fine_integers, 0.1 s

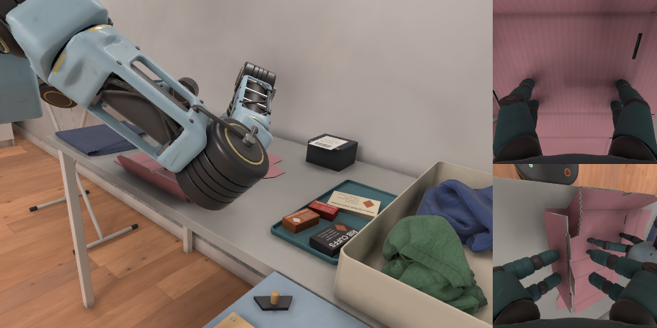R 463 -126 97, -1 44 -90, -1 90 44, 36, tips 19 -26 111, 19 26 110, -19 26 111, -19 -26 111. L 491 33 15, 1 0 -100, 0 100 0, 112, tips 18 66 131, 19 -66 131, -19 -66 132, -19 66 131. Base. Camera -69 -676 404, 70 61 -38, 67 -74 5
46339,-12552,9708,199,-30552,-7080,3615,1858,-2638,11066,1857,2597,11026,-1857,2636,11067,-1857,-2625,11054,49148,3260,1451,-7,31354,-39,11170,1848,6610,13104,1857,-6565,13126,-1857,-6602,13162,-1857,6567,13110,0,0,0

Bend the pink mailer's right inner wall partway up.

46369,-9560,10869,188,-30310,-7929,3571,1859,-2641,11058,1857,2659,11037,-1857,2649,11019,-1857,-2518,10948,49023,3179,417,8,31406,14,10021,1767,6251,13214,1857,-6461,13235,-1857,-6685,13082,-1857,6263,13226,0,0,0
